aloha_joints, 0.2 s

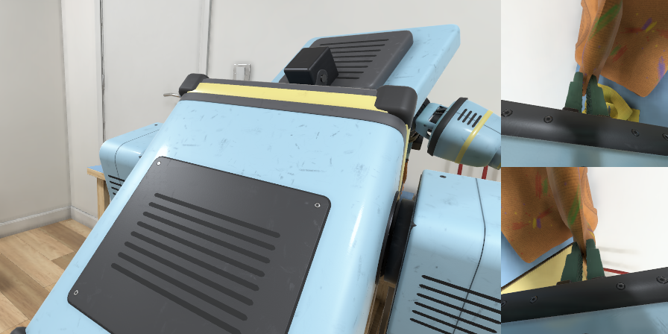R joints 144 36 -75 111 58 -89 -19, 643 -137 924, 79 4 -62, 62 -1 79, 8. L joints 145 13 -78 96 54 -91 -14, 648 -9 927, 79 -7 -61, -61 1 -79, 8. Torso joints 158. Base. Camera -307 -187 1058, 85 48 -23, 51 -86 9
[2.539, 0.231, -1.355, 1.675, 0.941, -1.593, -0.237, 0.07, 2.511, 0.632, -1.315, 1.934, 1.007, -1.558, -0.340, 0.07, 0.158, 0.000, 0.000, 0.000]

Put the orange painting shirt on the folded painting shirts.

[2.522, 0.239, -1.361, 1.715, 0.934, -1.606, -0.209, 0.06, 2.494, 0.644, -1.319, 1.974, 0.999, -1.568, -0.315, 0.06, 0.158, 0.000, 0.000, 0.000]
